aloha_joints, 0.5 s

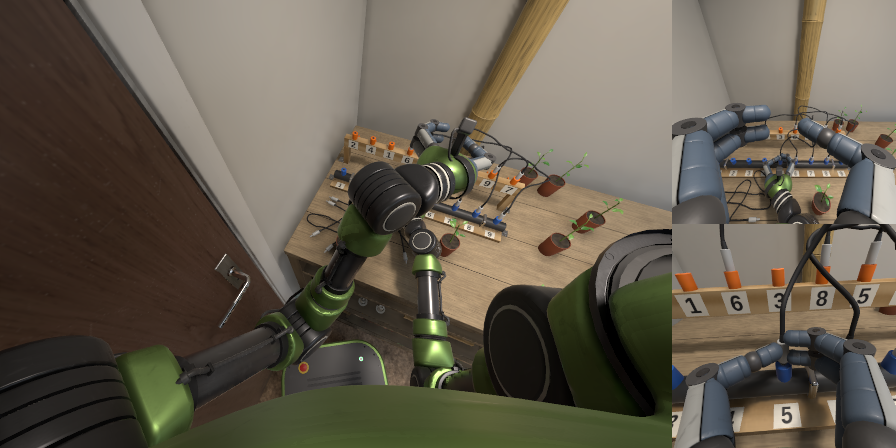R joints 14 -13 108 59 -24 33, 591 -353 945, 83 -54 -13, -54 -84 5, 2, tips 0 -10 127, 12 8 131, -12 9 131. L joints -57 26 128 15 -75 86, 440 -272 1292, 84 -51 -16, -53 -85 -7, 27, tips 0 22 130, 12 -21 131, -12 -22 131. Torso joints 619. Base. Camera 95 -9 1609, 51 -7 -86, -13 -99 0
[-0.988, 0.458, 2.236, 0.268, -1.312, 1.507, 0.21, 0.000, 0.022, 0.130, 0.012, -0.021, 0.131, -0.012, -0.022, 0.131, 0.240, -0.227, 1.881, 1.030, -0.425, 0.575, 0.01, 0.000, -0.010, 0.127, 0.012, 0.008, 0.131, -0.012, 0.009, 0.131, 0.619, 0.000, 0.000, 0.000]

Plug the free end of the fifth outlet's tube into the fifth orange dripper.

[-0.987, 0.463, 2.232, 0.270, -1.314, 1.507, 0.21, 0.000, 0.023, 0.130, 0.012, -0.021, 0.131, -0.012, -0.022, 0.131, 0.238, -0.230, 1.857, 1.039, -0.425, 0.567, 0.00, 0.000, 0.001, 0.120, 0.012, -0.003, 0.124, -0.012, -0.002, 0.124, 0.617, 0.000, 0.000, 0.000]
